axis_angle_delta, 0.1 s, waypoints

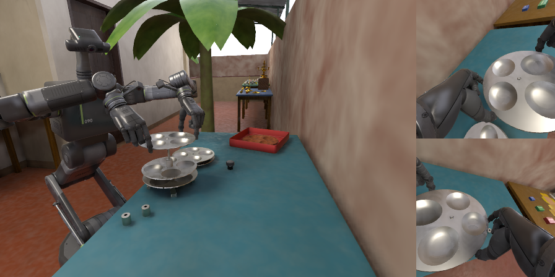R 576 -94 180, 3 20 -98, 98 -18 0, 51, tips 11 3 124, 14 93 125, 6 43 72, -10 40 65, -21 39 58. L 607 88 180, -4 -20 -98, -99 17 0, 52, tips 12 -1 124, 13 -92 125, 6 -44 73, -10 -40 65, -22 -40 59. Base. Camera 1155 -502 407, -58 76 -30, 80 60 -3

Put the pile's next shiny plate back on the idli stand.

right position: 0.0 0.3 -0.2; rotation: 0.80 -0.37 0.47 0.3; gripper: 4.9; thumb: 0.4 0.2 0.0; index: 0.1 0.0 0.0; middle: 0.0 0.0 0.0; ring: 0.0 0.0 0.1; little: 0.0 0.0 0.0
left position: 0.0 -0.3 -0.2; rotation: -0.31 -0.04 -0.95 0.5; gripper: 4.9; thumb: 0.2 -0.1 0.0; index: 0.2 0.3 0.0; middle: 0.0 0.0 0.0; ring: 0.1 0.0 0.1; little: 0.0 0.1 0.0
base: 0.0 0.0 0.0
